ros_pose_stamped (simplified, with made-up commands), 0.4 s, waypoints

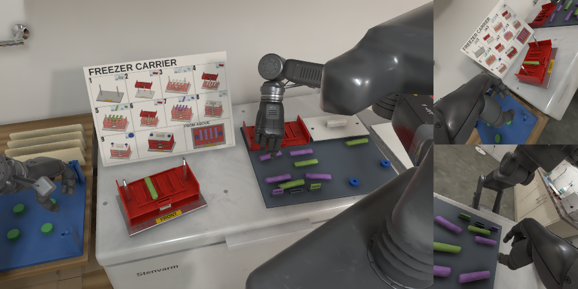R 446 -258 108, 0 1 -100, -79 61 0, 14, tips 15 26 125, 15 67 125, 6 44 74, -10 40 66, -22 39 59. L 514 282 193, 0 0 -100, -68 73 -1, 31, tips 15 -24 124, 23 -70 125, 6 -70 125, -10 -40 66, -21 -39 60. Base. Camera -43 246 782, 61 -39 -69, -54 -84 0
right_pose: {position: {x: 0.4462, y: -0.2577, z: 0.1082}, orientation: {x: -0.441, y: 0.897, z: 0.002, w: 0.002}}
right_gripper: {position: 0.0142}
right_thumb: {thumb_x: 0.0150, thumb_y: 0.0263, thumb_z: 0.1248}
right_index: {index_x: 0.0151, index_y: 0.0673, index_z: 0.1254}
right_middle: {middle_x: 0.0058, middle_y: 0.0436, middle_z: 0.0745}
right_ring: {ring_x: -0.0100, ring_y: 0.0404, ring_z: 0.0660}
right_little: {little_x: -0.0216, little_y: 0.0393, little_z: 0.0592}
left_pose: {position: {x: 0.5143, y: 0.2815, z: 0.1926}, orientation: {x: -0.368, y: 0.930, z: -0.003, w: 0.000}}
left_gripper: {position: 0.0312}
left_thumb: {thumb_x: 0.0152, thumb_y: -0.0239, thumb_z: 0.1240}
left_index: {index_x: 0.0232, index_y: -0.0697, index_z: 0.1249}
left_middle: {middle_x: 0.0060, middle_y: -0.0704, middle_z: 0.1248}
left_ring: {ring_x: -0.0096, ring_y: -0.0404, ring_z: 0.0663}
left_little: {little_x: -0.0212, little_y: -0.0394, little_z: 0.0601}
base: {forward: 0.0000, left: 0.0000, turn_left: 0.000}

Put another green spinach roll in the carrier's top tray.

right_pose: {position: {x: 0.4194, y: -0.3500, z: 0.0779}, orientation: {x: -0.565, y: 0.825, z: 0.000, w: 0.000}}
right_gripper: {position: 0.0137}
right_thumb: {thumb_x: 0.0148, thumb_y: 0.0264, thumb_z: 0.1248}
right_index: {index_x: 0.0150, index_y: 0.0667, index_z: 0.1254}
right_middle: {middle_x: 0.0057, middle_y: 0.0439, middle_z: 0.0747}
right_ring: {ring_x: -0.0101, ring_y: 0.0406, ring_z: 0.0660}
right_little: {little_x: -0.0214, little_y: 0.0392, little_z: 0.0593}
left_pose: {position: {x: 0.5144, y: 0.2815, z: 0.1927}, orientation: {x: -0.368, y: 0.930, z: -0.002, w: 0.000}}
left_gripper: {position: 0.0315}
left_thumb: {thumb_x: 0.0154, thumb_y: -0.0235, thumb_z: 0.1241}
left_index: {index_x: 0.0232, index_y: -0.0699, index_z: 0.1249}
left_middle: {middle_x: 0.0060, middle_y: -0.0705, middle_z: 0.1249}
left_ring: {ring_x: -0.0096, ring_y: -0.0404, ring_z: 0.0655}
left_little: {little_x: -0.0210, little_y: -0.0394, little_z: 0.0602}
base: {forward: -0.0001, left: 0.0002, turn_left: 0.000}
